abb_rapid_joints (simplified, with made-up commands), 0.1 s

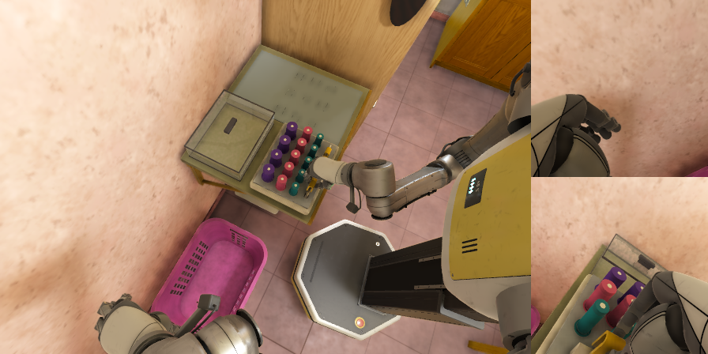R joints -14 13 -51 123 -39 -81 58, 375 -110 122, 10 -2 -99, 97 -21 10, 5, tips 16 35 134, 17 63 136, 7 49 68, -11 47 60. L joints 24 49 -11 129 41 -98 41, 579 346 380, 0 0 -100, -100 0 0, 104, tips 9 10 133, 25 -112 135, 6 -113 135, -11 -113 131. Torso joints 910. Base. Camera 426 245 950, 10 -36 -93, -93 -35 3
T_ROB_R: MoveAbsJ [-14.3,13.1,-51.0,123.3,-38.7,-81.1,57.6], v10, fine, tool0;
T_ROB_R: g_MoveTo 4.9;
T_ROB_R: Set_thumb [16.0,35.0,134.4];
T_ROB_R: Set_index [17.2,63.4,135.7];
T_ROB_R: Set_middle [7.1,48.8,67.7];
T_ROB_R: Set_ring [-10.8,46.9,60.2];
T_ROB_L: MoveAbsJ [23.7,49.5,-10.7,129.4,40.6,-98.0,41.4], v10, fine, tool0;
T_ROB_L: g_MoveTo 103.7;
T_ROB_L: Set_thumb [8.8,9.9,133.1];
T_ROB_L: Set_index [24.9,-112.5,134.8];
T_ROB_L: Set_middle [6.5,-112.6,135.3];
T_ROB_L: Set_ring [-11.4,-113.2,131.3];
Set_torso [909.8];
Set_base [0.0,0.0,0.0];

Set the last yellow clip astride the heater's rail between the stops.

T_ROB_R: MoveAbsJ [-14.8,13.3,-50.8,121.0,-39.1,-78.6,59.1], v100, fine, tool0;
T_ROB_R: g_MoveTo 0.0;
T_ROB_R: Set_thumb [16.8,49.2,130.4];
T_ROB_R: Set_index [18.8,51.0,130.8];
T_ROB_R: Set_middle [7.1,48.8,67.5];
Set_base [0.1,0.1,0.0];
